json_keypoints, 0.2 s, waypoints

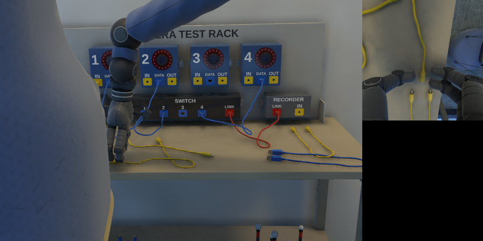R 663 -162 820, -1 12 -99, -99 17 3, 28, tips 0 -26 159, 15 25 160, -15 24 160. Camera -500 -284 1294, 95 -5 -30, -6 -100 -3
{"arm": {"points": [663.8, -176.8, 939.0, 686.3, -165.9, 819.2, 639.5, -158.0, 820.5], "thumb": [0.0, -25.6, 158.6], "index": [15.2, 24.5, 159.8], "middle": [-15.2, 24.2, 159.7]}}

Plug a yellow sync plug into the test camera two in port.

{"arm": {"points": [660.3, -188.5, 970.0, 685.5, -184.4, 850.3, 641.1, -163.5, 851.7], "thumb": [0.0, -26.6, 158.6], "index": [15.2, 25.7, 159.8], "middle": [-15.2, 25.4, 159.6]}}
